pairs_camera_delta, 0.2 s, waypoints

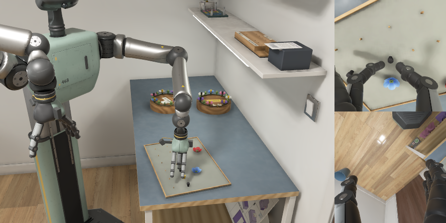R -358 96 1047, 1 89 45, 60 -36 71, 126, tips 0 -75 145, 23 74 147, 0 74 147, -23 74 147. L 61 242 1523, 1 89 45, 17 -45 88, 20, tips 0 20 144, 23 -102 129, 0 -18 147, -23 -101 131. Base. Camera 944, -1 -89 -45

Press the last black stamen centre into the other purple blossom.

R: position x=+0 y=+0 z=+0 rotation rx=-0.1 ry=+0.0 rz=+0.0 | L: position x=+0 y=+14 z=+8 rotation rx=-0.5 ry=-0.2 rz=+0.4 thumb thumb_x=+0 thumb_y=+0 thumb_z=+0 index index_x=+0 index_y=+0 index_z=+0 middle middle_x=+0 middle_y=+0 middle_z=+0 ring ring_x=+0 ring_y=-2 ring_z=-2 | base forward=+0 left=+0 turn_left=+0.0
